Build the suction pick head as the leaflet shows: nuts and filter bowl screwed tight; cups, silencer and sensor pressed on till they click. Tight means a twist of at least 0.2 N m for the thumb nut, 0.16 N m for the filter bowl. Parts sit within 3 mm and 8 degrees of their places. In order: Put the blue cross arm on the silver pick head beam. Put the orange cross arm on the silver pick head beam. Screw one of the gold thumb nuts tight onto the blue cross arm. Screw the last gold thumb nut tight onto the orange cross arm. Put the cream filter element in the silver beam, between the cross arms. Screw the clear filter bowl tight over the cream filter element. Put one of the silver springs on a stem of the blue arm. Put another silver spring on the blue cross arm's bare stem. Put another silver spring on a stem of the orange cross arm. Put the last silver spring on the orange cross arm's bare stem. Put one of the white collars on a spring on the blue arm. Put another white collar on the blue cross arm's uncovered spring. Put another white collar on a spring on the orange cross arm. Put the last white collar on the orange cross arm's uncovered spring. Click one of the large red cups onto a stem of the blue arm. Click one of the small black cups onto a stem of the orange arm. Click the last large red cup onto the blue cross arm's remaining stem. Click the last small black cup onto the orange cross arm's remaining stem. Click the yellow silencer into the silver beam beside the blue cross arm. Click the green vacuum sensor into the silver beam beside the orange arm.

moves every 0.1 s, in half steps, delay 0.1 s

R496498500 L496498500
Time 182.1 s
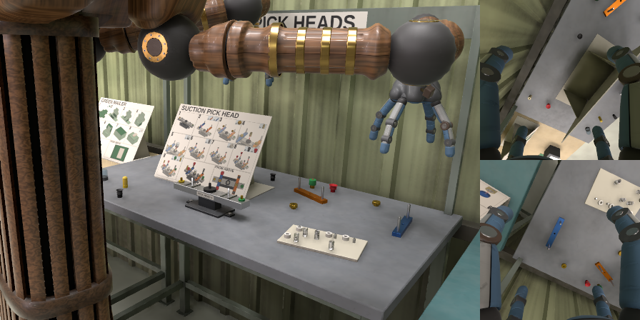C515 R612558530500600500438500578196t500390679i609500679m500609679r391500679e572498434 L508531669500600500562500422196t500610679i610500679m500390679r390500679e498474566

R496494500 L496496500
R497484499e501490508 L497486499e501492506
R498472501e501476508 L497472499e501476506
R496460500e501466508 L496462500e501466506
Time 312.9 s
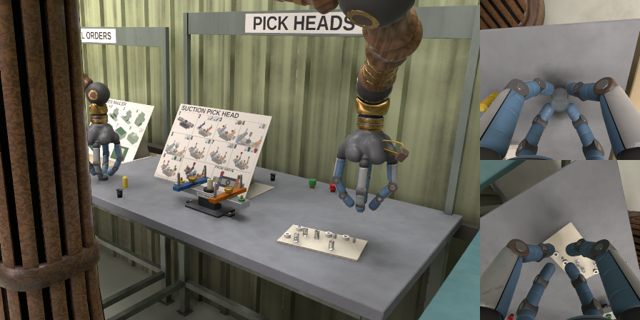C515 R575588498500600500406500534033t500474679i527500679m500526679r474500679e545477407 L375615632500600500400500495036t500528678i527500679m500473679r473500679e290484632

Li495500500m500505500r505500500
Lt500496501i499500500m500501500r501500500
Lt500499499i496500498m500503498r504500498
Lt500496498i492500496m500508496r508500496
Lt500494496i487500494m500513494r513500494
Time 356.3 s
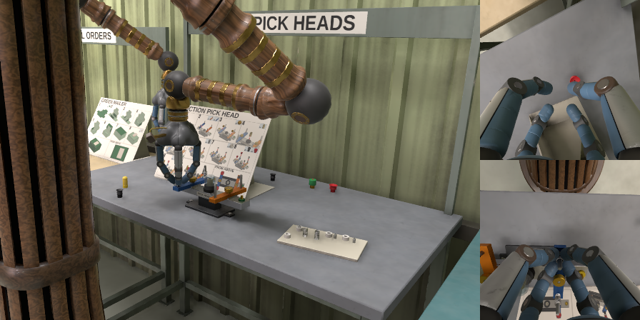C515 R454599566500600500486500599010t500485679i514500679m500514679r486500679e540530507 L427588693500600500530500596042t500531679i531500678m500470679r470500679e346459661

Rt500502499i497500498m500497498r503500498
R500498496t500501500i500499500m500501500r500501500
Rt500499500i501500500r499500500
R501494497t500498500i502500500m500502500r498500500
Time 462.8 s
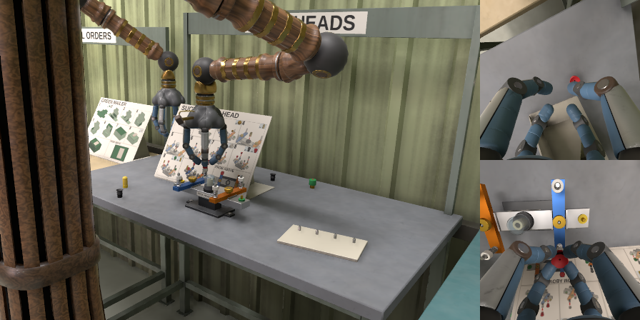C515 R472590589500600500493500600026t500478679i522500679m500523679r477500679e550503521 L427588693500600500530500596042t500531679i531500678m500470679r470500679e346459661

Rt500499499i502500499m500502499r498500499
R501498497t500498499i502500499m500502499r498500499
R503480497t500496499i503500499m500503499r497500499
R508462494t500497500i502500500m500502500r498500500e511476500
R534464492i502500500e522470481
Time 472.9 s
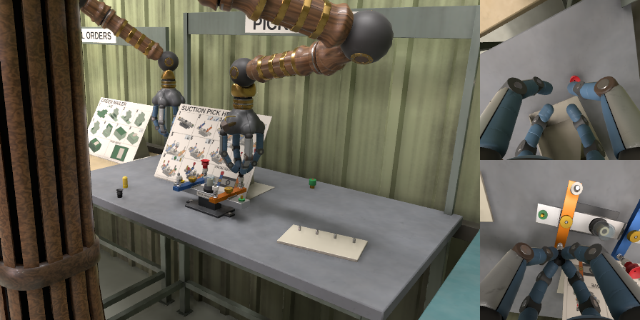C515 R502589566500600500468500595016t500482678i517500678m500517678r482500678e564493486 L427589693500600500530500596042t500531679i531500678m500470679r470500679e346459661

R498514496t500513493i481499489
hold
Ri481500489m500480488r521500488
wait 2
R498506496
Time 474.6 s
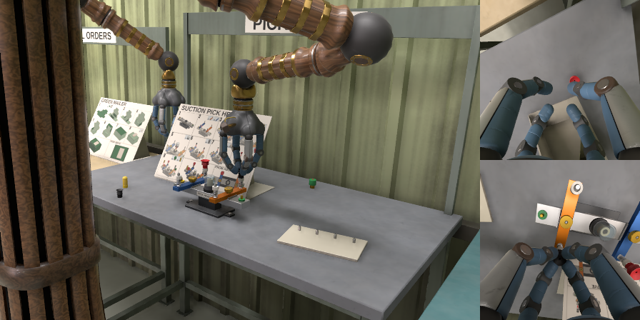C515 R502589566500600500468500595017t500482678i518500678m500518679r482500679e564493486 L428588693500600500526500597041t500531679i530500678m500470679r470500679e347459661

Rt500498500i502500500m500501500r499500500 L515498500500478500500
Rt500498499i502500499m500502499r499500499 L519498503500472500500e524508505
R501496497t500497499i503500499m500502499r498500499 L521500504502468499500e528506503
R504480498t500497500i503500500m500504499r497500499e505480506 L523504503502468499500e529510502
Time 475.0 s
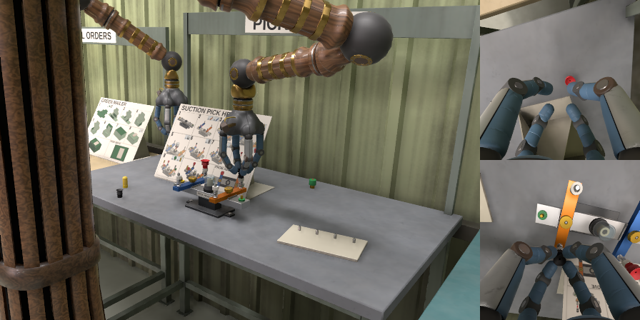C515 R502589566500600500468500595022t500479678i520500678m500521679r479500679e564493486 L431589694500600500507500600040t500530679i530500678m500471679r470500679e350460662

R512466501e508472503 L522512501500468500500e532518503
R538470507i502500500r497500500 L521536502500470500500e538536503
R567482514i502500501 L517562503500474500500e535554500
R588490520t500499501 L513570499502482499500e532560499
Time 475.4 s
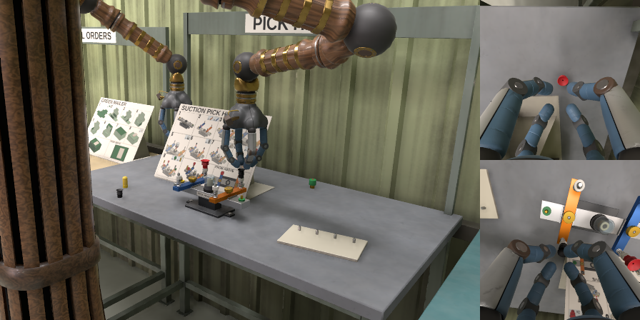C515 R508583567500600500468500595028t500477678i523500678m500524678r476500679e566486483 L436595695500600499483501599040t500530679i530500678m500471679r471500679e357467662

R597494522 L505566498502492499500e527554497
R602494522i501500500 L502550499502498499500
R601496521 L498538496
R599496521 L498518496
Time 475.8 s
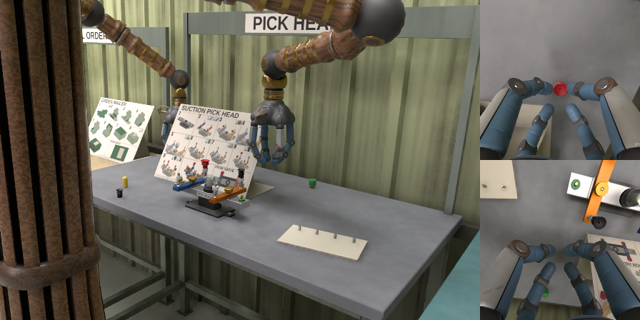C515 R530582573499600500468500595029t500476679i524500679m500524678r475500679e567482479 L438609695500600499477501597040t500530679i530500678m500471679r471500679e360476661

R600498523
R602500522e501492513 L499498498
R602500522e501492517
R600498523e500496524
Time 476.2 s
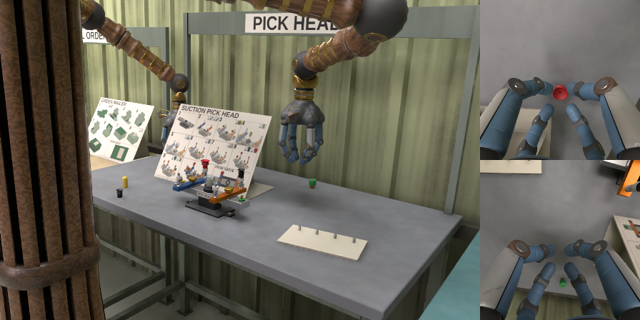C515 R553582578499600500468500595029t500476679i525500679m500524678r475500679e568480479 L438610695500600500477500597040t500530679i530500678m500471679r471500679e360476661

R598500524
R599504521
R597506520
R585510519e495510542
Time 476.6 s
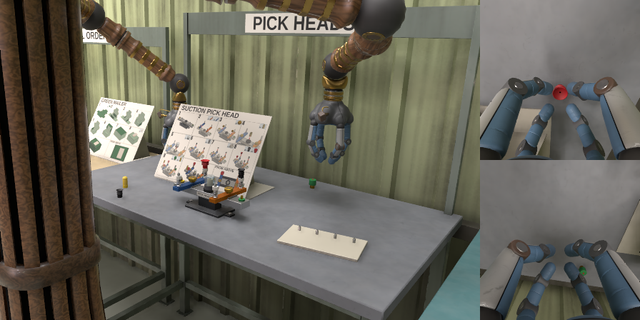C515 R576583584499600500468500595029t500476679i525500679m500524678r475500679e567481484 L438610695500600500477500597040t500530679i530500678m500471679r471500679e360476661

R571516517
R549520511
R528522505
R512512501
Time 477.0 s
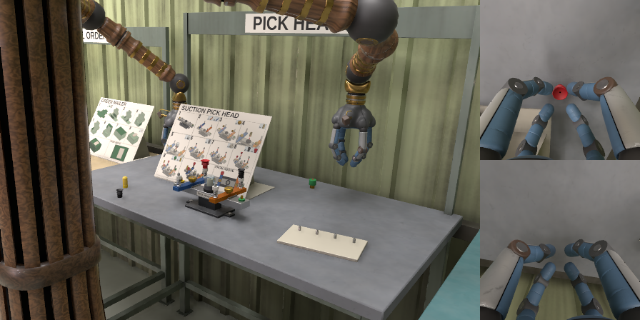C515 R590587587499600500468500595029t500476679i525500679m500524678r475500679e566484490 L438610695500600500477500597040t500530679i530500678m500471679r471500679e360476661

R502502499
hold
hold
hold
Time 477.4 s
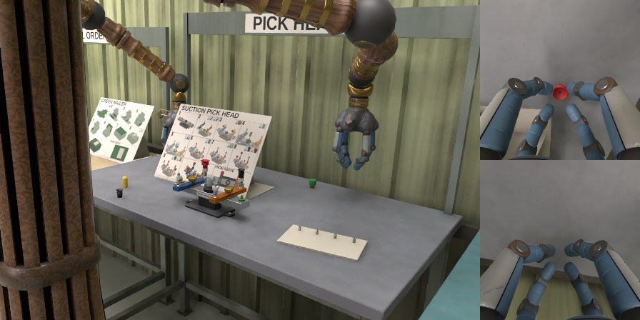C515 R591588587500600500468500595029t500476679i525500679m500524678r475500679e566484490 L438610695500600500477500597040t500530679i530500678m500471679r471500679e360476661

R497500499
R496500500
R496500502
hold
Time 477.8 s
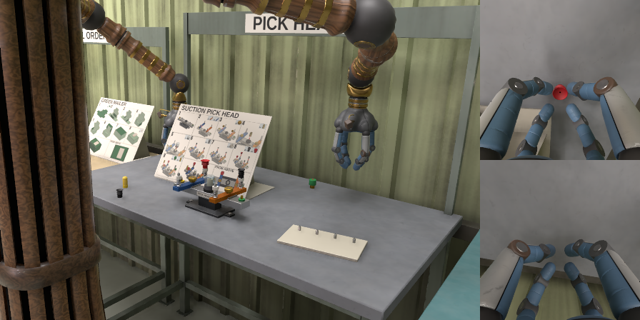C515 R591589588500600500468500595029t500476679i525500679m500524678r475500679e566484491 L438610695500600500477500597040t500530679i530500678m500471679r471500679e360476661

R497498499
hold
hold
L497508499
L497518499e506532495
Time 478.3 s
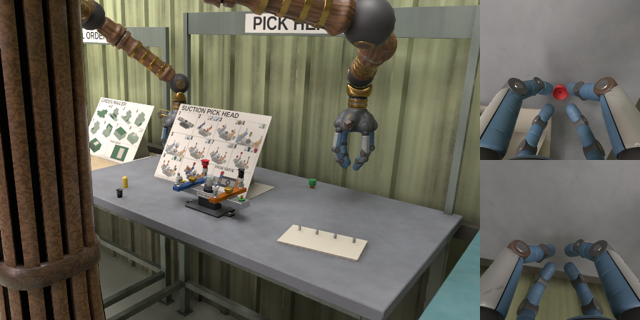C515 R591589588500600500468500595029t500476679i525500679m500524678r475500679e566484491 L437611695500600500477500597040t500530679i530500678m500471679r471500679e360477661

L498520496e501540493
L498516496e504536494
L497512499e506526495
L498508501
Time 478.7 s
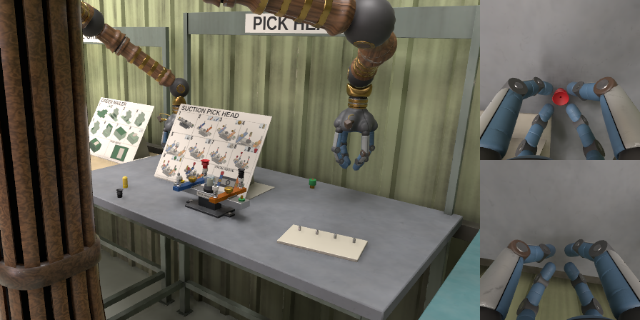C515 R591589588500600500468500595029t500476679i525500679m500524678r475500679e566484491 L437615695500600500477500597040t500530679i530500678m500471679r471500679e360483660

L499504498
hold
hold
hold
hold
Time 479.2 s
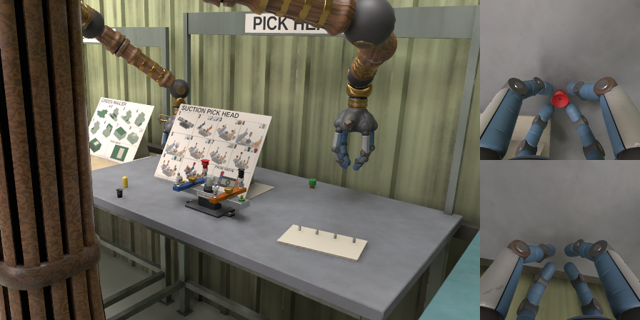C515 R591589588500600500468500595029t500476679i525500679m500524678r475500679e566484491 L438616695500600500477500597040t500530679i530500678m500471679r471500679e360484660

hold
L498496496
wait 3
Lt500495500i496500500m500505500r505500500
hold
Lt500495500i496500500m500505500r505500500
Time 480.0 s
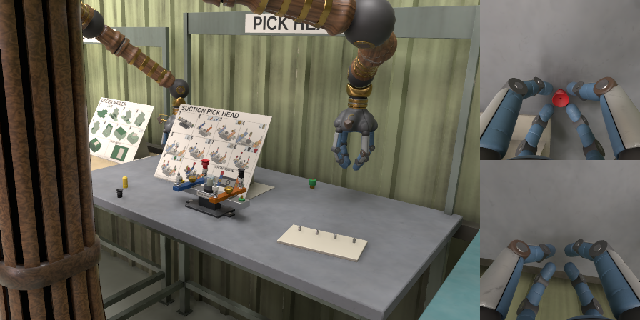C515 R591589588500600500468500595029t500476679i525500679m500524678r475500679e566484491 L438616695500600500477500597036t500528679i528500679m500472679r472500679e359483660

Lt500495500i496500500m500506500r505500500
Lt500495500i496500500m500506500r505500500
Lt500495500i496500500m500506500r505500500
Lt500500499i495500500m500501499r501500499
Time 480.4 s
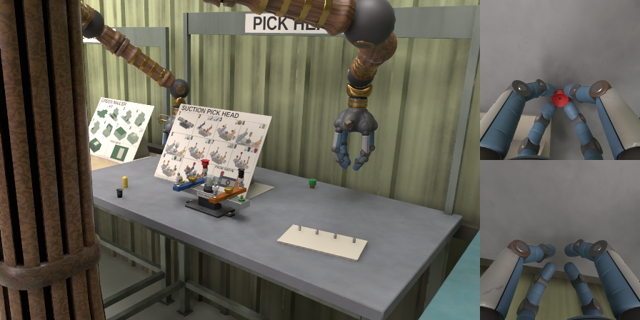C515 R591589588500600500468500595029t500476679i525500679m500524678r475500679e566484491 L438615695500600500477500597026t500523680i524500679m500477680r477500680e359483660

Lt500496498i497500499m500506497r505500498
Lt500490495i489500494m500514492r514500493
Lt500485492i482500489m500522488r521500489
L497490497t500488494i485500492m500518491r517500491
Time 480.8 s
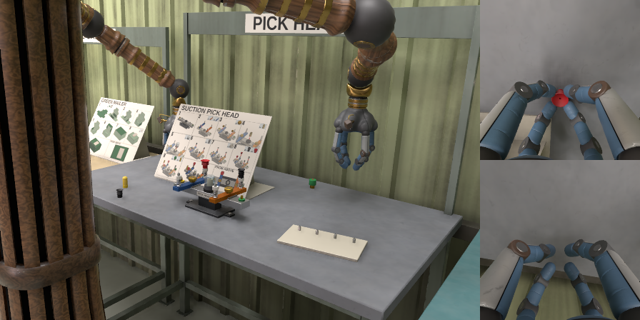C515 R591589588500600500468500595029t500476679i525500679m500524678r475500679e566484491 L438616695500600500477500597023t500521679i522500679m500479679r478500679e359483660

L494474496
L480466489500498500500m500516492
L456470476500496500500e464472503
L436474459500496500500i486500492r517500491e448466501
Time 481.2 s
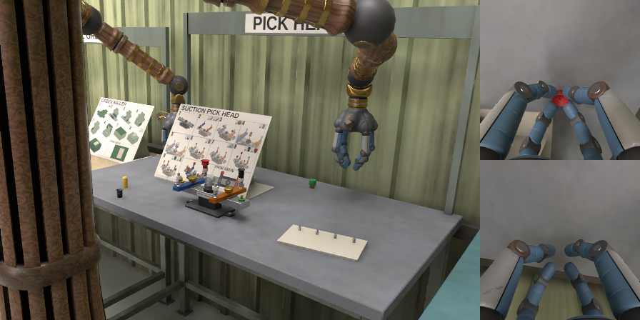C515 R591589588500600500468500595029t500476679i525500679m500524678r475500679e566484491 L434610693500600500476500597019t500520678i521500678m499481678r479500679e353478661

L428472447500496500500e437464497
L429470435498496501500t500488494i484500491m501517491r518500490e436464494
L437466427497494499500t500487493i483500490m501519489r520500488e437464491
L445464421498494501500t500486493i482500490m501520489r521500488e448462490
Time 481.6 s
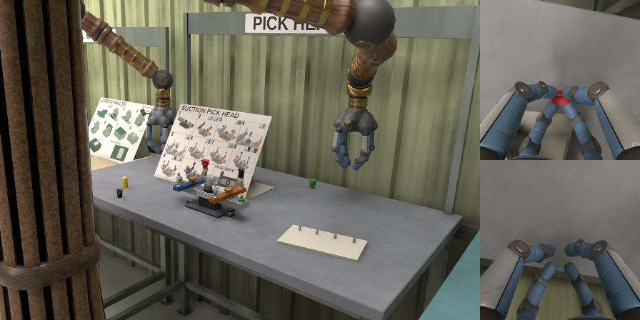C515 R591589588500600500468500595029t500476679i525500679m500524678r475500679e566485491 L419604681500600501472499596018t500519678i520500677m499481678r480500678e337468659

L454464417498496501500e458468490
L467464412498496501500e465470491
L482466405e480478494
L502468405e500486500
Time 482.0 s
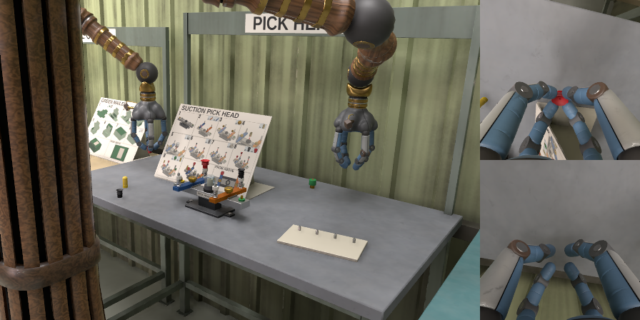C515 R591589588500600500468500595029t500476679i525500679m500524678r475500679e566485491 L410596662501600501469499595017t500519678i520500677m500482678r481500678e328460657

L522474407498502501500e523494507
L535480408
L543482411498504501500t500489494i485500492m500516491r517500490
L546484412498506501500t500491495i487500493m500514493r515500492
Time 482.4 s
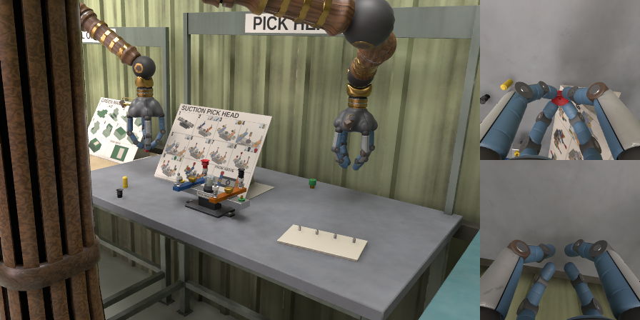C515 R591589588500600500468500595029t500476679i525500679m500524678r475500679e566485491 L416591641500600501470500595017t500519678i520500677m500482678r481500678e333460659

L547486409t500492495i488500493m500513493r514500492
L545488410500502500500
L545488410500504500500t500490495i487500493m500514492r516500492e573528511
L545488410t500489494i485500492m500516491r518500490e581524510
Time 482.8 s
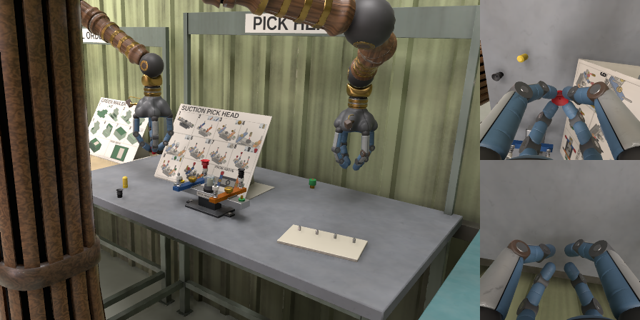C515 R591589588500600500468500595029t500476679i525500679m500524678r475500679e566485491 L426588622500600500473500596018t500519678i520500677m500481678r480500678e347466661

L545490410t500487493i483500490m500519489r520500488
L544490408498502501500t500489494i485500492m500516491r518500490
L543490411t500487493i483500491m500518490r520500489
L543490409i482500490m500519489r521500488
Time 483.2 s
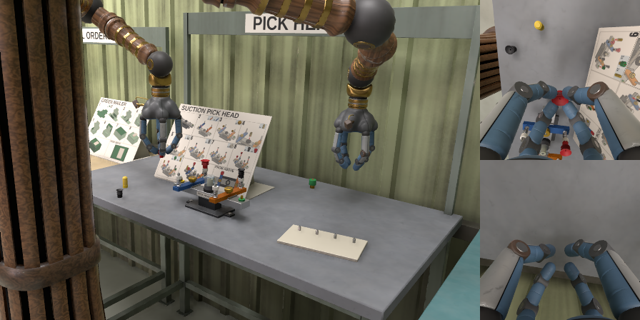C515 R591589588500600500468500595029t500476679i525500679m500524678r475500679e566485491 L437586602500600500474500597018t500519678i520500677m500482678r481500678e366474662

L543490409
L542492411
L542492411e597532477
L538492418499500498500
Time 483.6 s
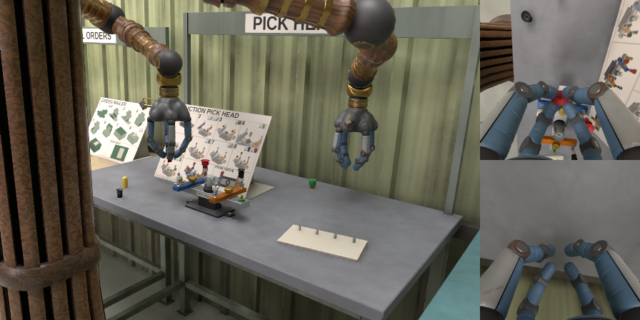C515 R591589588500600500468500595029t500476679i525500679m500524678r475500679e566485491 L446584584499600500474500597018t500519678i520500677m500482678r481500678e382481659

L533492426
L523502444
L513514466
L504514485
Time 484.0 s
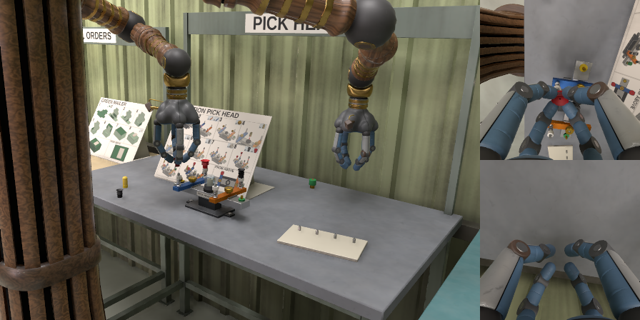C515 R591589588500600500468500595029t500476679i525500679m500524678r475500679e566485491 L454584567500600500474500597018t500519678i520500677m500482678r481500678e401488652

L498506496t500491495i488499494m500513494r515500492
hold
Lm500514493
Lm500515492
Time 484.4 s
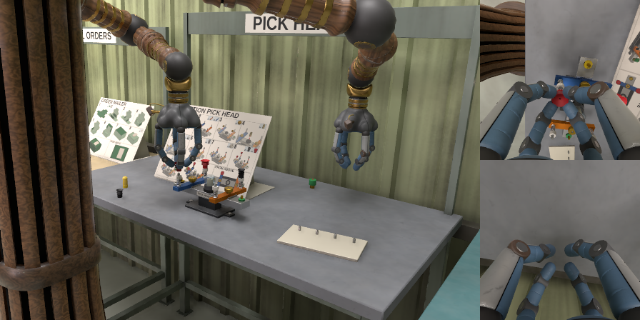C515 R591589588500600500468500595029t500476679i525500679m500524678r475500679e566485491 L454585566500600500474500597021t500521679i522500678m500480679r479500679e401489652

hold
hold
L496500502
hold
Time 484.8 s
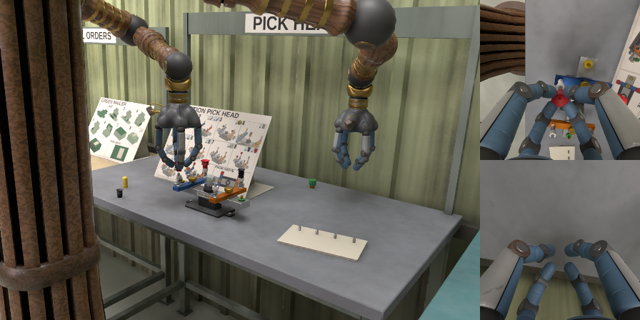C515 R591589588500600500468500595029t500476679i525500679m500524678r475500679e566485491 L455585566500600500474500597023t500521679i522500678m500479680r479500679e401489652

hold
hold
L496502500
L496506500
L496506500
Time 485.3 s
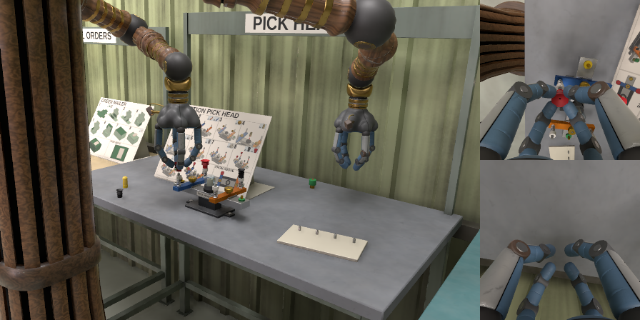C515 R591589588500600500468500595029t500476679i525500679m500524678r475500679e566485491 L454586566500600500474500597023t500521679i522500678m500479680r479500679e401489652

L496506500
L496508500
L497508499
L497506499
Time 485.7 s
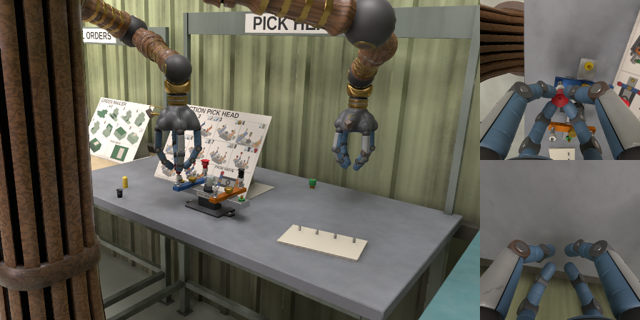C515 R591589588500600500468500595029t500476679i525500679m500524678r475500679e566485491 L454588566500600500474500597023t500521679i522500678m500479680r479500679e401491652

L497506499
L497508499
L496508500
L496510500t500488494i485500492m500517491r517500491
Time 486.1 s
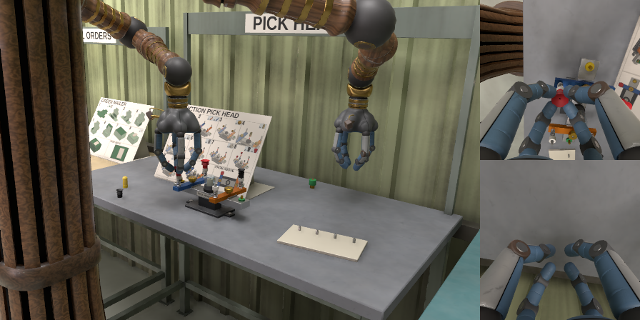C515 R591589588500600500468500595029t500476679i525500679m500524678r475500679e566484491 L454589566500600500474500597023t500521679i522500678m500479679r479500679e401491651

L497514499t500486493i483501491m500519490r519500489
Lt500485492i481501489m500521488r522500487
L496512500t500484491i480500488m500523486
Li480500489
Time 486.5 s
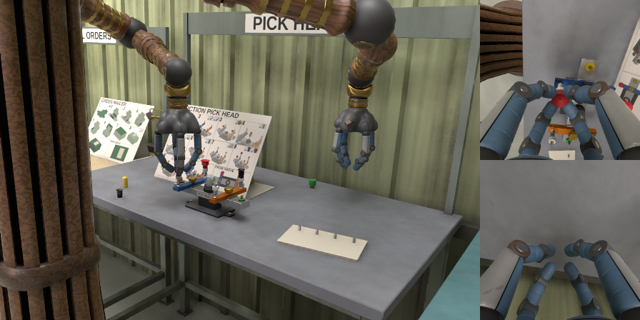C515 R591589588500600500468500595029t500476679i525500679m500524678r475500679e566485491 L454590566500600500474500597022t500521679i521500678m500480679r479501678e401492651

Lm501523487
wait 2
L496506500
L496500500
L496498500
L496494500
hold
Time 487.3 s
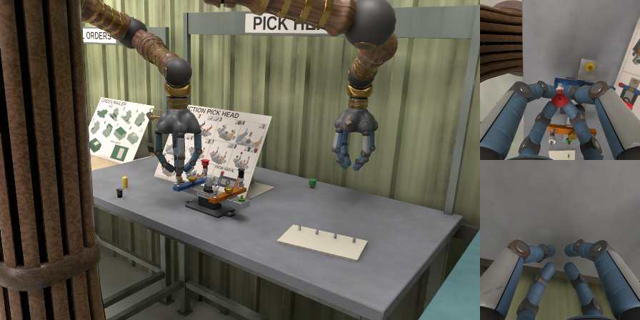C515 R591589588500600500468500595029t500476679i525500679m500524678r475500679e566485491 L454589567500600499474501597023t500521679i521500678m500479679r479500679e400491651

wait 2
L497496499t500492496i490500495m500512494r512500494
L497498499t500499500i499500500m500501500r501500500
Lt500501500i501500500m500499500r499500500
Lt500501500i502500500m500498500r499500500
Lt500502499i502500499m500498499r498500499
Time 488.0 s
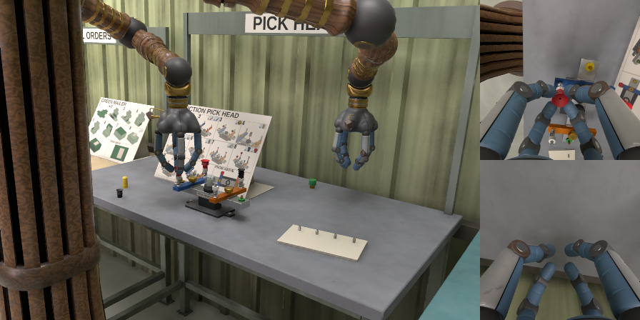C515 R591589588500600500468500595029t500476679i525500679m500524678r475500679e566484491 L454589567500600500474501597027t500524679i523500678m499477680r477500679e400491651

L496496500t500502499i502500499m500498499r498500499
L496482502t500505499i505500500m500495499r495500499
L494466507t500504500i504500501e496470511
L485470531r497500500
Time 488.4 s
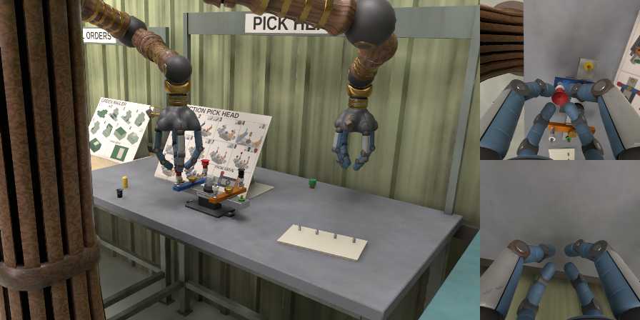C515 R591589588500600500468500595029t500476679i525500679m500524678r475500679e566485491 L454585567500600500474500597035t500528678i527500678m500473678r473500678e400488652

L477482556
L466490576500500500500
L456494583
L443496578
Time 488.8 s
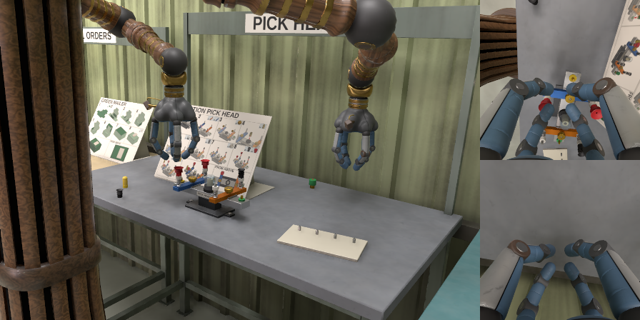C515 R591589588500600500468500595029t500476679i525500679m500524678r475500679e566485491 L447583583500600500474500597037t500528679i528500679m500472678r472500678e383480659

L432496569
L421498553501498502500e405460514
L411502535
L405510512
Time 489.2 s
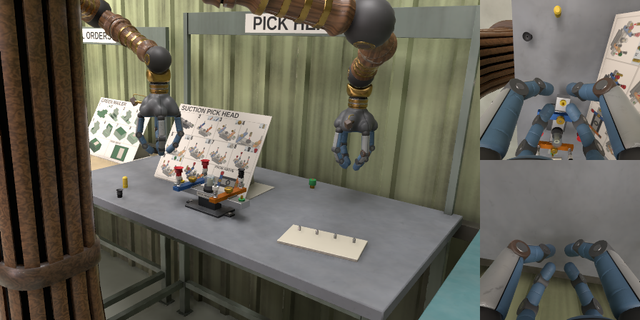C515 R591589588500600500468500595029t500476679i525500679m500524678r475500679e566485491 L430582595500600500473500596037t500528679i528500679m500472678r472500678e361473662

L405518494
L410530481
L417544471500498500500
L432560471
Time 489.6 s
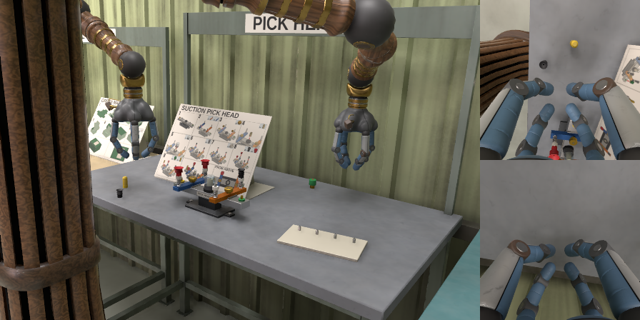C515 R591589588500600500468500595029t500476679i525500679m500524678r475500679e566485491 L411589592500600500473501596037t500528679i528500679m500472678r472500678e344477660

L447570473
L465570481
L481564487
L490552493
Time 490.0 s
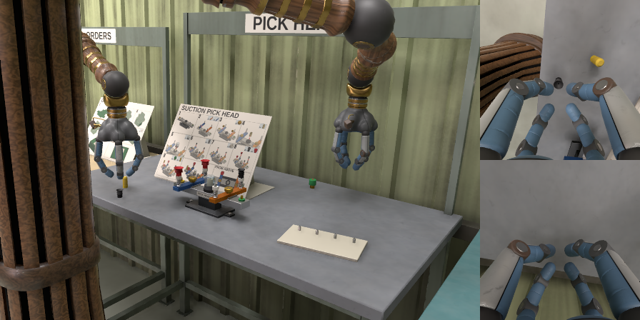C515 R591589588500600500468500595029t500476679i525500679m500524678r475500679e566485491 L403605588500600500473500596037t500528679i528500679m499472678r472500678e339489656

L497536497
L498518496
L497506499
hold
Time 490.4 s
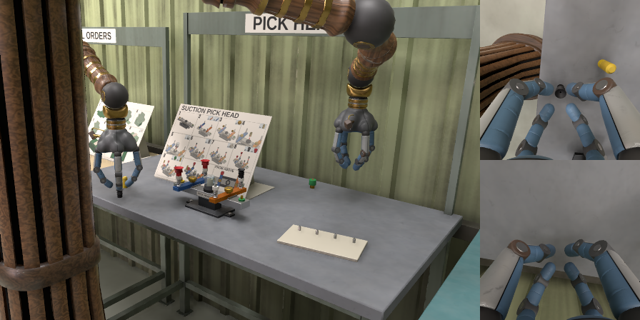C515 R591589588500600500468500595029t500476679i525500679m500524678r475500679e566485491 L402610587500600500473500596037t500528679i528500679m500472678r472500678e339493655

hold
L500508500t500498500i498500500m500502500r502500500
L500516500t500498499i497500499m500503499r503500499e494518492
L499518498t500493497i490500496m500509496r509500496e486524489
L497516499t500499500i499500500m500501500r501500500e484520489
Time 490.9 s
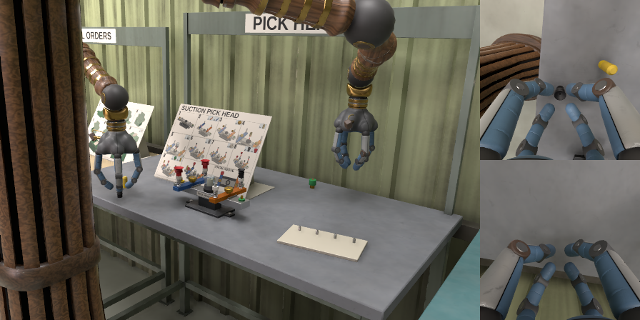C515 R591589588500600500468500595029t500476679i525500679m500524678r475500679e566485491 L402613588500600500473500596034t500527678i526500678m500474678r474500678e337496654

L497512499t500496499i494500498m500505498r505500498e484518489
L499508498t500503502i504500503m500496503r496500503e487516490
Lt500499500i498500500m500501500r501500500e496508495
Lt500503501i504500502m500497502r496500502
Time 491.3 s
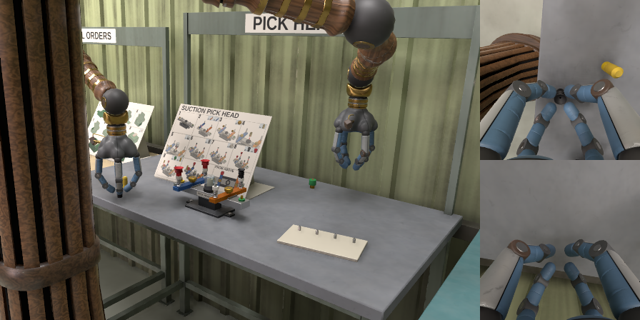C515 R591589588500600500468500595029t500476679i525500679m500524678r475500679e566485491 L402615588500600500473500596029t500524678i523500678m500476677r477500677e334499652

L499500498
hold
L497500499
hold
Lt500496500i495500500m500504500r504500500
hold
Lt500496500i495500500m500505500r505500500
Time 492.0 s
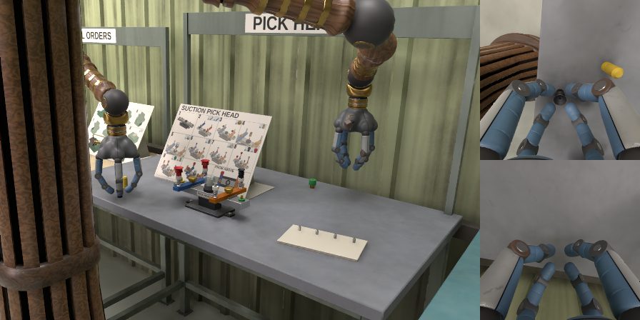C515 R591589588500600500468500595029t500476679i525500679m500524678r475500679e566485491 L402615588500600500473500596029t500525678i524500679m500476679r475500679e334499652

Lt500496500i495500500m500505500r505500500
Lt500496500i495500500m500505500r505500500
Lt500496500i495500500m501505500r505500500
Lt500500499i498500499m501501499r501500499
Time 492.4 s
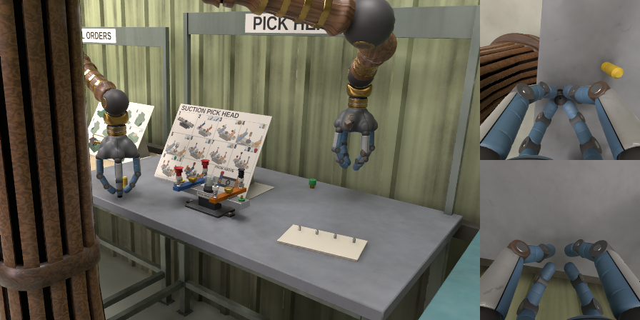C515 R591589588500600500468500595029t500476679i525500679m500524678r475500679e566485491 L402615588500600500473500596020t500520679i519500680m499480679r480500679e334499652

Lt500495497i491500494m500509495r509500495
Lt500490494i483500489m500516490r516500490
Lt500487493i479500487m500521488r520499488
L499488498i481500489m501519489
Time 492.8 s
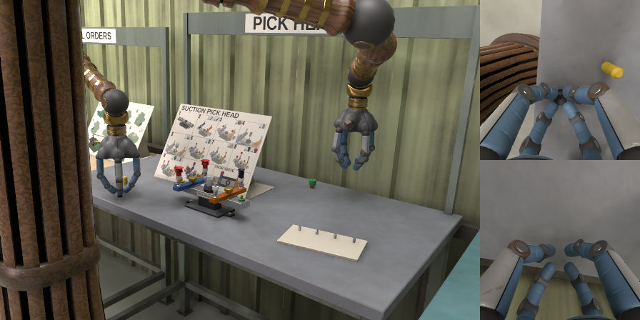C515 R591589588500600500468500595029t500476679i525500679m500524678r475500679e566485491 L402615588500600500473500596017t500519678i517500678m499482678r482501678e334499652

L499470498
L501452497r518499490
L504436498
L517422495m500517490
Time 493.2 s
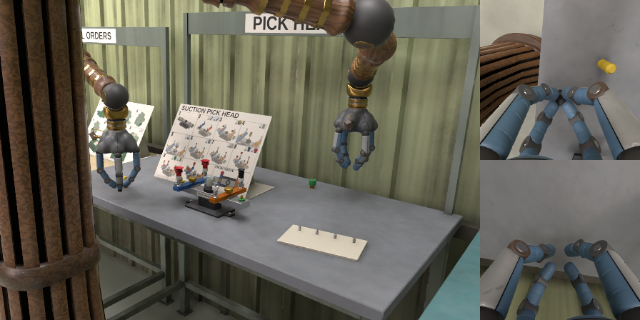C515 R591589588500600500468500595029t500476679i525500679m500524678r475500679e566485491 L403607588500600500473500596014t500518677i516500677m500484677r483501677e334493654

L534416492
L552420488
L570430484
L582446479
